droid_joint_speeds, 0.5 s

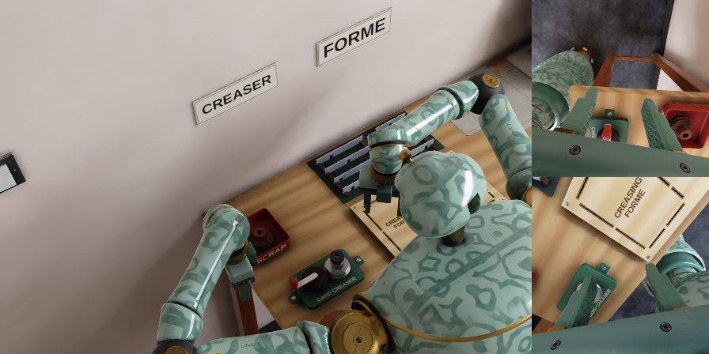R joints 112 24 -81 123 -116 118 105, 370 -57 158, 0 0 -100, -69 -72 0, 60. L joints 137 73 -112 129 141 -112 -10, 397 311 147, -1 -2 -100, 98 -18 0, 54. Torso joints 224. Base. Camera -413 635 1513, 57 -30 -76, -54 -84 -8

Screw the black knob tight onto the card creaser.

done
